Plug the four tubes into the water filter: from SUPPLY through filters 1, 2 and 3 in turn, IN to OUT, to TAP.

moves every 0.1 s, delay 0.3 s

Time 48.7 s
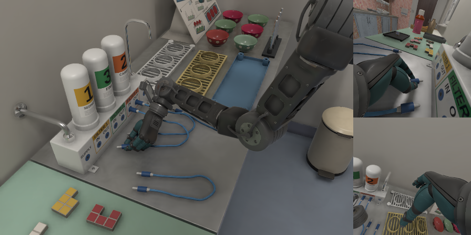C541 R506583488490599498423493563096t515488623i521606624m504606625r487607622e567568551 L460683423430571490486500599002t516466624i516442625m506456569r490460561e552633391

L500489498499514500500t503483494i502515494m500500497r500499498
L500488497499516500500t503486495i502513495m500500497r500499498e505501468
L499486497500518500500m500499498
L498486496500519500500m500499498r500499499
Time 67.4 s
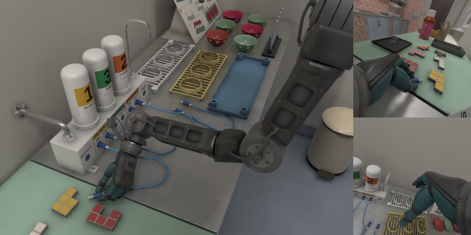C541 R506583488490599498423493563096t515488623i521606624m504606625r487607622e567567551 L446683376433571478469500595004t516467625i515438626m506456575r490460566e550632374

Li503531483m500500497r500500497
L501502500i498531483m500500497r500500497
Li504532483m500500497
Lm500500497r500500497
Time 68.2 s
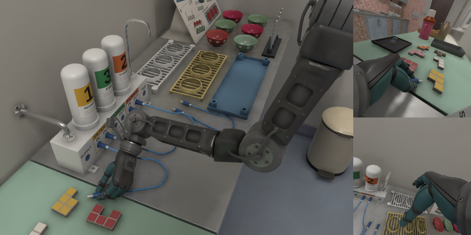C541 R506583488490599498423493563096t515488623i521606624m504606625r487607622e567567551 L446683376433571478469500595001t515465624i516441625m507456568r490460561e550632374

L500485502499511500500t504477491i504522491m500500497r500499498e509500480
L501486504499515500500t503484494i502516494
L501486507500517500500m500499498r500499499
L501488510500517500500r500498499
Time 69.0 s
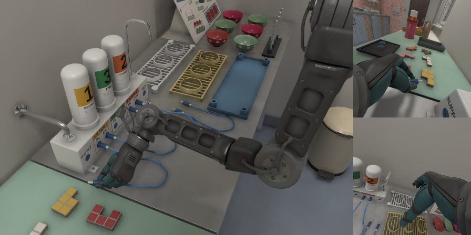C541 R506583488490599498423493563096t515488623i521606624m504606625r487607622e567568551 L447674381429571498498500600002t514466624i516441626m507455563r490458556e557632362

L501500516500517500500e501493480
L501501514500516500500
L500501513500513500500
L498500512500509500500
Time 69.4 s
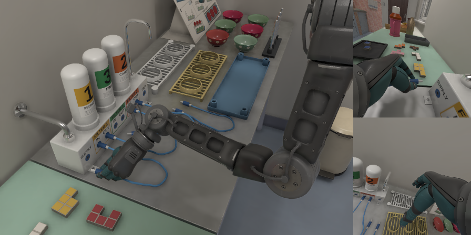C541 R506583488490599498423493563096t515488623i521606624m504606625r487607622e567568551 L447673388432571517524500597003t514466624i516441626m507455562r490456555e560630354

L496500510500505501500
L495500507
L496500504500501500500
L497500501
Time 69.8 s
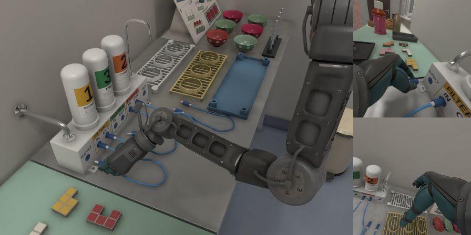C541 R506583488490599498423493563096t515488623i521606624m504606625r487607622e567568551 L447673394436571530542500591003t514466624i516441626m507455562r490456555e560628349

L498500500
hold
hold
hold
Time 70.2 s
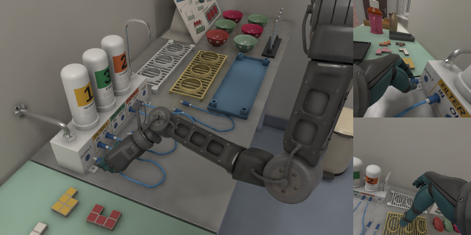C541 R506583488490599498423493563096t515488623i521606624m504606625r487607622e567568551 L446673396436571531544500590003t514466624i516441626m507455562r490456555e558628350

L499500500500496500500
L498499501500493500500
L498499502500492500500
L498499502500492500500
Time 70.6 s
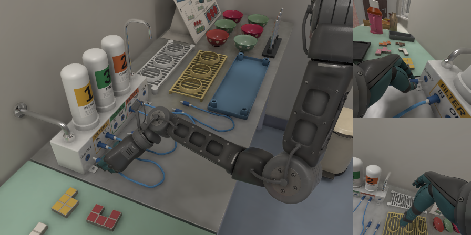C541 R506583488490599498423493563096t515488623i521606624m504606625r487607622e567568551 L445673396436571531544500590003t514466624i516441626m507455562r490456555e558628350

L493499504500494500500
L489500505e488500509
L489500505
L492500503
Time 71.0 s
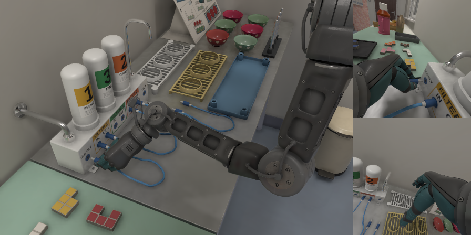C541 R506583488490599498423493563096t515488623i521606624m504606625r487607622e567568551 L444673397433571523533500594003t514466624i516441626m507455562r490456555e557630356

L495500503
L495500503t505480493i504519492
L495499503t505477491i504523490
L495499504t506474490i505526489
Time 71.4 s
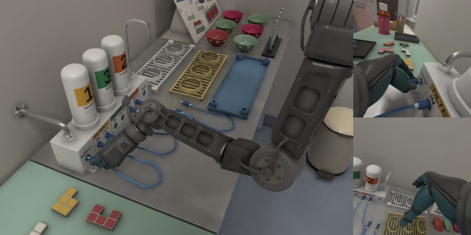C541 R506583488490599498423493563096t515488623i521606624m504606625r487607622e567568551 L440673398433571522532500595002t513465624i516441626m507455562r490456555e553631359

Lt506471488i503528486
L496500505t507468486i503531484
L497500504t508467485i507533483
L496499504
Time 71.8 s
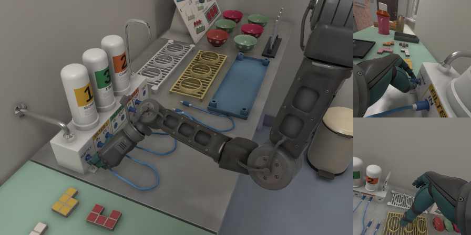C541 R506583488490599498423493563096t515488623i521606624m504606625r487607622e567568551 L439673399433571522531501595002t513465624i517441626m507455562r490456555e552631360

L494499506
L493499507
L491498509
L490497510
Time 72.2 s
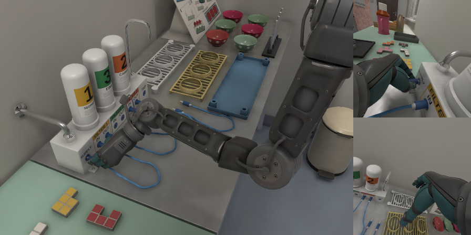C541 R506584488490599498423493563096t515488623i521606624m504606625r487607622e567568551 L439673399433571522531501595001t512464624i516441626m507455562r490456555e552631361

L490497511t507468485
L493499510
L497500505
L499501501
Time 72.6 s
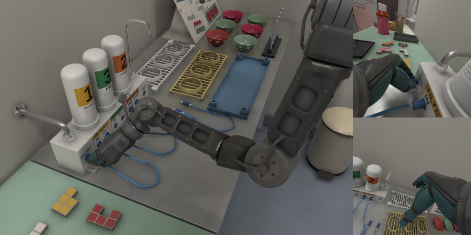C541 R506584487490599498423493563096t515488623i521606624m504606625r487607622e567568551 L438673400433571521531501595001t512463624i516440626m507455562r490456555e551631362

L500501499
L501501498
hold
Lt506471486i506530485
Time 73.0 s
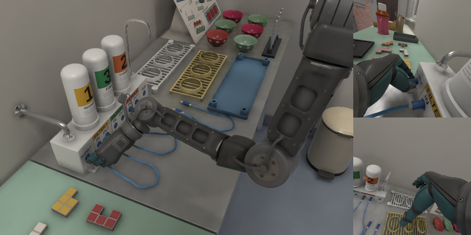C541 R506583488490599498423493563096t515488623i521606624m504606625r487607622e567568551 L438673400433571522531501595001t512463624i516440626m507455562r490456555e551631362

Lt504478491i504523490
Lt503485495i503516494
Lt503483494i501518493
Lt502479492i499521492
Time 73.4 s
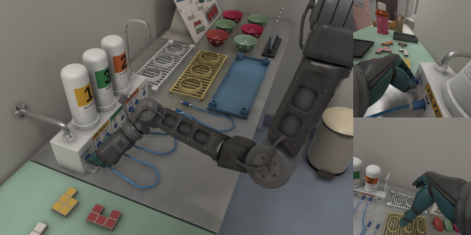C541 R506583488490599498423493563096t515488623i521606624m504606625r487607622e567568551 L438673400433571522532500595001t513464624i516440626m507455562r490456555e552631361

Lt503480493i501519493
L500500500t504483494i502515494
hold
hold
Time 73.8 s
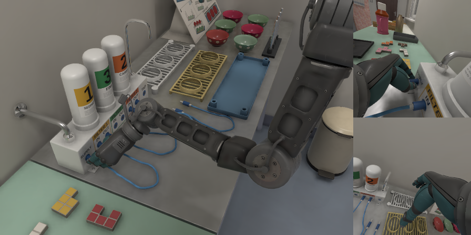C541 R506583488490599498423493563096t515488623i521606624m504606625r487607622e567568551 L438673400433571522532500595002t512465624i516441626m507455562r490456555e552631361

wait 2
Lt502491498i501508498
L499500500t500499500i500500501
Lt500502500i500498500
Lt500504499i499496499
Lt501506500i499495499m500500502r500501502
Lt503506500i500495500m500503504r500503506
Lt503503500i500498500m500500506r500503507
Lt502500500m500502505r500502507
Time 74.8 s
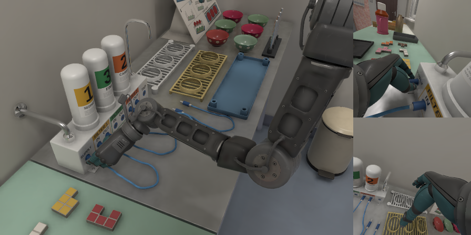C541 R506583488490599498423493563096t515488623i521606624m504606625r487607622e567568551 L438673400433571522532500595006t511468624i515438626m507455562r490456555e551631361

L503495500t501499500i500501500m500500506r500500505
L507487499m499500505r500500503
L516483504500497500500m499499504e507501498
L527482516501492500500m500500502r500500501e510505510
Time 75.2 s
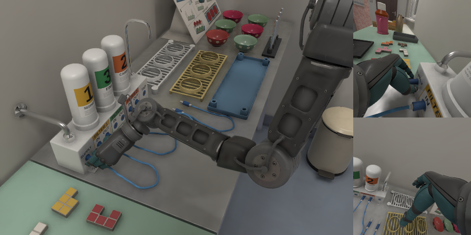C541 R506583488490599498423493563096t515488623i521606624m504606625r487607622e567568551 L438673400433571522532500595012t514472624i515434625m507456568r490460563e551631361

L534487529501489500500m500500502e512508524
L536495537500488500500e511509534
L535499540500488500500e504506533
L535501540500488500500e498504531
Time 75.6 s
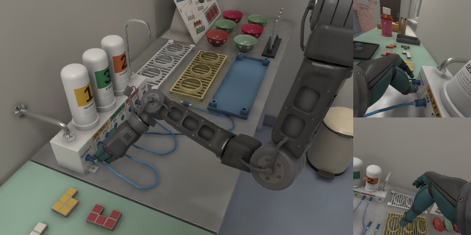C541 R506583488490599498423493563096t515488623i521606624m504606625r487607622e567567551 L444666402432570519527500596011t515472624i515434625m506457573r490460566e555631362

L534502539500488500500e500503534
L533505539500488499500e505502539
L530507536500489499500e507500538
L525507530500491500500
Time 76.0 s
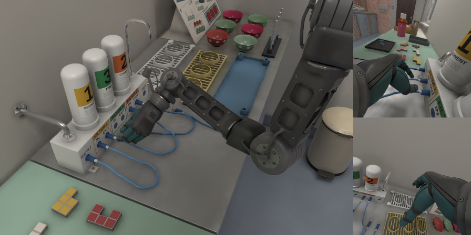C541 R506583488490599498423493563096t515488623i521606624m504606625r487607622e567568551 L460664418429570507509500600011t515472624i515434625m506457574r490460566e557634375

L519507521500493500500
L514506514500495499500e500498513
L507504509e496498505
L501502503500499500500
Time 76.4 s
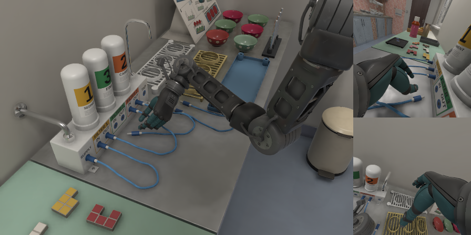C541 R506583488490599499423493563096t515488623i521606624m504606625r487607622e567568551 L473667433429570495493500600011t515472624i515435625m506457574r490460566e560635391

hold
L500501500
hold
hold
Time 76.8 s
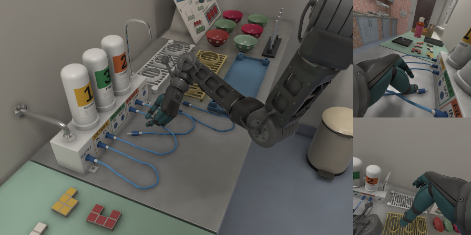C541 R506583488490599498423493563096t515488623i521606624m504606625r487607622e567567551 L477669437430571491488500599011t515472624i515435625m506457574r490460566e559634395

hold
hold
hold
L501501499
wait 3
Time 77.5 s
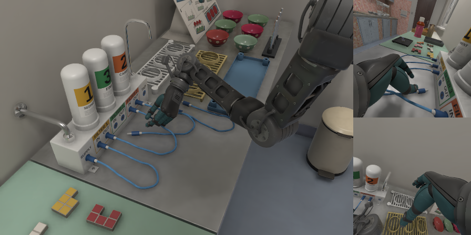C541 R506583488490599498423493563096t515488623i521606624m504606625r487607622e567568551 L477669437430571491488500599011t515472624i515435625m506457574r490460566e559634395

L490502501500501500500
L481505501
L477512501500502500500
L479520502
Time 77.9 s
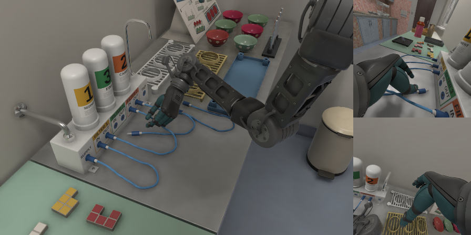C541 R506583488490599498423493563096t515488623i521606624m504606625r487607622e567568551 L477669437430571492488500599011t515472624i515435625m506457574r490460566e560634394

L488525500e487497501
L496525500501501500500e491498499
L500520499
L501514500
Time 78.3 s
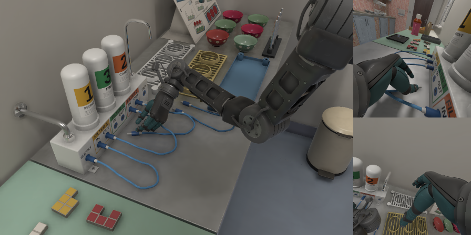C541 R506583488490599498423493563096t515488623i521606624m504606625r487607622e567568551 L468676437430571493490500600011t515472624i515435625m506457574r490460566e555632397

L500507501
hold
hold
hold
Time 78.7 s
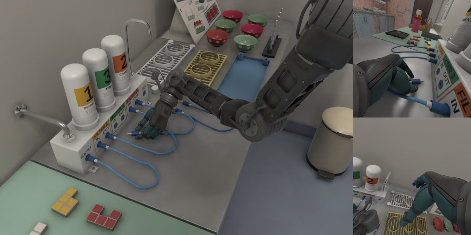C541 R506583488490599498423493563096t515488623i521606624m504606625r487607622e567567551 L467683437429571494491500600011t515471624i516435625m506457574r490460566e552632397

Lt500496500i500505500
hold
Lt500496500i500505500
Lt499496500i500506500
Lt499496500i500506500
Lt499500500i500503499
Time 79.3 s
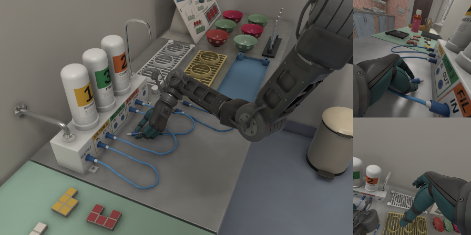C541 R506583488490599498423493563096t515488623i521606624m504606625r487607622e567567551 L467683437429571494491500600006t516468624i516438626m506457574r490460566e552632397

Lt501488496i502514495m500500499r500500499
Lt502476490i504525488m500500497r500500497
Lt503467484i506532483
Lt503467485i506532483m500500497r500500497
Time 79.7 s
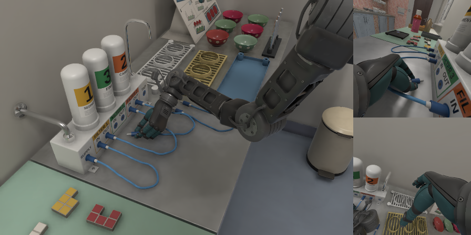C541 R506583488490599498423493563096t515488623i521606624m504606625r487607622e567567551 L467683437429571494491500600004t516467625i516440626m506457574r490460566e552632397

Li504532483m500500497r500500497
Lm500500497
Lm500500497r500500497
hold
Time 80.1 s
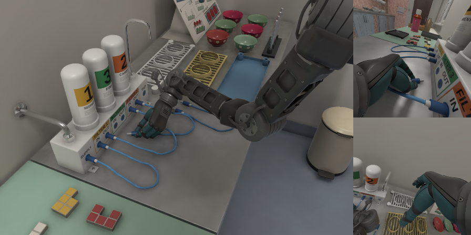C541 R506583488490599498423493563096t515488623i521606624m504606625r487607622e567567551 L467683438429571494491499600001t516466624i516442625m506457571r490459563e552632397

L501499499499501500500i506532483m500500497r500499497
L501494499499502500500
L500490498500506500500t503470487i505530486m500500497r500499498
L499488498500510500500t502478492i504522491m500500497r500499498
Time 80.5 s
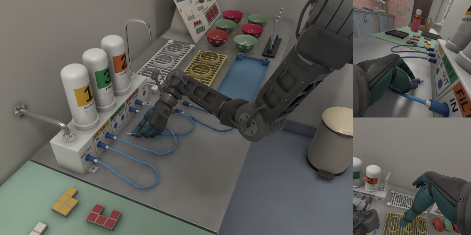C541 R506583488490599498423493563096t515488623i521606624m504606625r487607622e567567551 L467683438429571494491500600001t516466624i517442625m506456568r490459559e552632397

L499486496500513500500t502484495i503516494
L499484496500516500500m500499498r500499499
L497485494500517500500r500499499
L496487490500517500500
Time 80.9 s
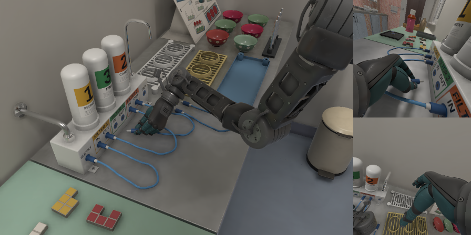C541 R506583488490599498423493563096t515488623i521606624m504606625r487607622e567567551 L467679437429571502502500600002t515466624i516442626m506456564r490458556e554633392

L495490488500516500500e499498462
L494496488499515501500
L492499490499512501500
L492501493500508500500
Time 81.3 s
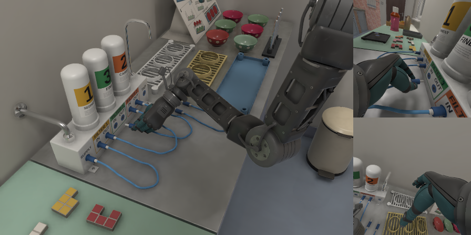C541 R506583488490599498423493563096t515488623i521606624m504606625r487607622e567567551 L466673434432571519527499596003t515467625i517442626m506455563r490457555e556634378

L492500497
L494500500500501500500
L496500502
L498500501
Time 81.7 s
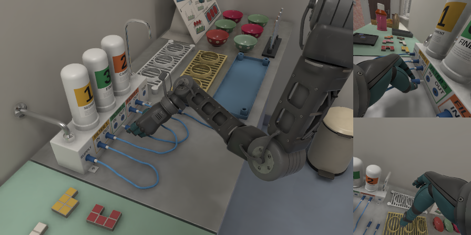C541 R506583488490599498423493563096t515488623i521606624m504606625r487607622e567568551 L463673431436571529541500591003t515467625i517442626m506455563r490457555e554632366

L499500500
hold
hold
hold
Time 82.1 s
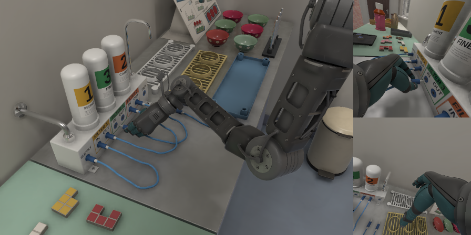C541 R506583488490599498423493563096t515488623i521606624m504606625r487607622e567567551 L461673431436571529542500591003t515467625i517442626m506455563r490457555e553632367

hold
L498500500500497500500
L496500501501494500500
L493500504
L491500504t503482494i502515495
L491500503
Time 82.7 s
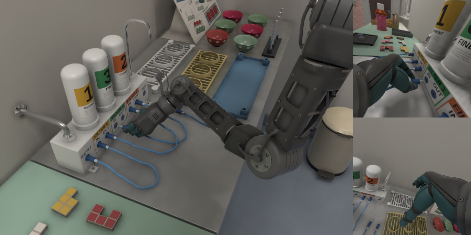C541 R506583488490599498423493563096t515488623i521606624m504606625r487607622e567567551 L461673431435571527539500592003t515467625i517442626m506455563r490457555e553632368

L493500503
L495500503
L495499503t503480493i502519492
L495499503t504477491i503523490
